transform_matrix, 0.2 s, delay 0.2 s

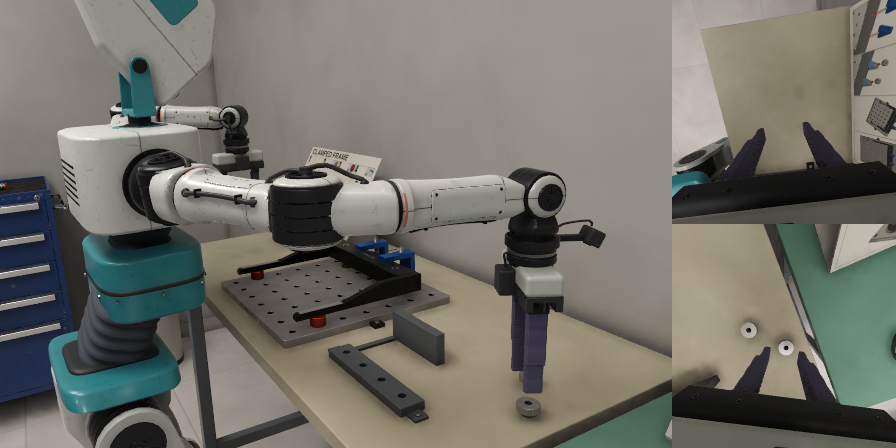R 410 -633 924, -1 0 -100, -56 -83 0, 50. L 388 325 996, 0 0 -100, 100 -5 0, 69. Base. Camera -185 -1121 1337, 50 83 -24, 85 -53 -5
right matrix: 0.829 -0.560 -0.006 0.410 -0.560 -0.829 0.001 -0.633 -0.006 0.003 -1.000 0.924; gripper: 0.050
left matrix: 0.051 0.999 0.002 0.388 0.999 -0.051 0.000 0.325 0.000 0.002 -1.000 0.996; gripper: 0.069
base: 0.000 0.000 0.000

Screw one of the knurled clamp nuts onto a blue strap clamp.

right matrix: 0.826 -0.564 -0.003 0.409 -0.564 -0.826 -0.005 -0.638 0.000 0.006 -1.000 0.919
